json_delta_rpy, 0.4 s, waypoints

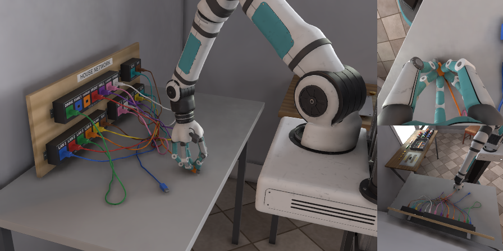R 438 -237 22, -21 7 -97, 92 -31 -22, 20, tips 0 -20 145, 16 -5 143, 10 14 144, -10 14 143, -14 -5 143. Base. Camera 72 907 707, 29 -86 -41, -94 -33 3

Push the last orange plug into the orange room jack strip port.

{"arm": {"position": {"x": 0.5, "y": -0.1, "z": -3.5}, "grip": 0.20, "thumb": {"thumb_x": 0.0, "thumb_y": -4.1, "thumb_z": 2.3}, "index": {"index_x": 6.0, "index_y": -2.0, "index_z": 4.0}, "middle": {"middle_x": 4.0, "middle_y": 5.0, "middle_z": 3.0}, "ring": {"ring_x": -4.0, "ring_y": 5.0, "ring_z": 4.0}, "little": {"little_x": -8.0, "little_y": -3.0, "little_z": 4.0}}, "base": {"forward": 0.0, "left": -0.1, "turn_left": 0.0}}
